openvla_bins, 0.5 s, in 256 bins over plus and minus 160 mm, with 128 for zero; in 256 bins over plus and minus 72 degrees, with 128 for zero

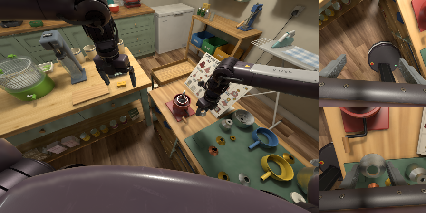R 246 29 620, 0 58 81, 88 -38 27, 57. L -171 -102 466, 0 59 81, 99 10 -7, 110. Base. Camera 692, 0 -59 -81

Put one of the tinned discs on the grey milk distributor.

81 48 141 128 128 128 111 128 128 128 128 128 128 255 128 128 128
